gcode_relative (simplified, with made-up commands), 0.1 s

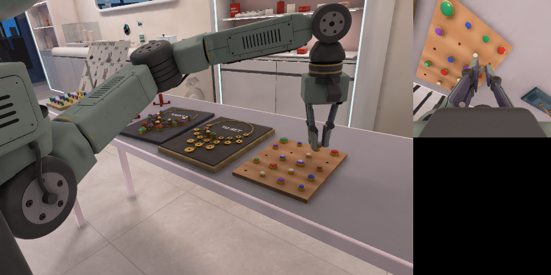R 640 -394 68, 1 0 -100, 21 -98 0, 14. Base. Camera 23 -373 346, 85 35 -40, 35 -93 -9

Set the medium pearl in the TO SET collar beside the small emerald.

G91 G1 X2.8 Y23.1 Z2.5 A0.0 B0.0 C0.0 S0.0
